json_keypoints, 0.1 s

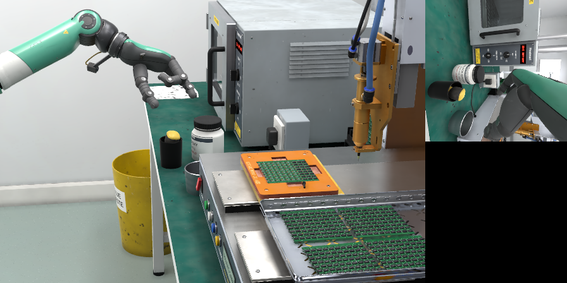R 589 16 193, 38 -69 -61, 90 44 6, 58, tips 21 4 154, 21 111 155, 9 54 93. Camera 446 -1619 702, 14 92 -36, 99 -14 0
{"arm": {"points": [543.9, 99.1, 266.7, 554.1, -1.2, 190.9, 624.1, 32.8, 195.4], "thumb": [21.3, 4.3, 153.6], "index": [21.1, 110.8, 155.1], "middle": [8.5, 54.5, 92.6]}}

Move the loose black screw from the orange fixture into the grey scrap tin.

{"arm": {"points": [564.1, 46.8, 287.0, 577.9, -49.1, 208.8, 638.7, -24.1, 217.0], "thumb": [21.3, 13.3, 150.5], "index": [21.1, 101.8, 150.1], "middle": [8.5, 54.0, 92.2]}}
